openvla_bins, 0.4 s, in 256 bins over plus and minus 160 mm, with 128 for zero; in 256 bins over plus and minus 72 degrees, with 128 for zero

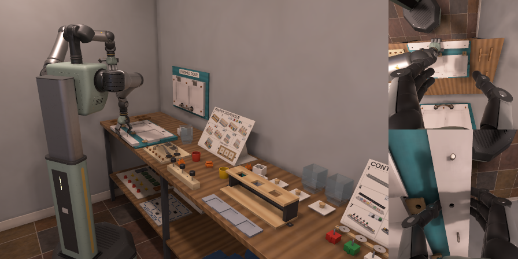R -539 34 2300, -4 96 28, -84 12 -53, 47, tips 0 -28 144, 23 37 146, 0 37 147, -23 37 146. L -615 -402 2256, 0 95 31, -44 -28 85, 76, tips 0 48 145, 23 -46 147, 0 -46 146, -23 -46 147. Base. Camera 1619, 0 -95 -32

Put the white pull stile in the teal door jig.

127 129 128 128 128 128 94 128 93 146 128 150 133 128 153 134 128 154 135 128 128 128 128 128 128 155 128 128 128 128 128 128 128 128 128 128 128 128 128 128 128
